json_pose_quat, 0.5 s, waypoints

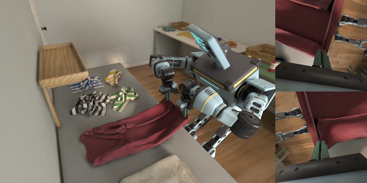R 444 -81 933, -14 -1 -99, 99 1 -14, 4. L 441 107 940, -14 0 -99, -99 0 14, 4. Base. Camera 1019 666 1611, -35 -75 -56, -91 42 0
{"right": {"position": [0.444, -0.081, 0.933], "rotation": [0.047, -0.703, -0.707, 0.055], "gripper": 0.004}, "left": {"position": [0.441, 0.107, 0.940], "rotation": [0.051, 0.705, -0.706, -0.049], "gripper": 0.004}, "base": [0.000, 0.000, 0.000]}

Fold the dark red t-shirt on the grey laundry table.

{"right": {"position": [0.399, -0.083, 0.973], "rotation": [0.047, -0.704, -0.707, 0.053], "gripper": 0.006}, "left": {"position": [0.396, 0.106, 0.980], "rotation": [0.053, 0.705, -0.706, -0.048], "gripper": 0.006}}
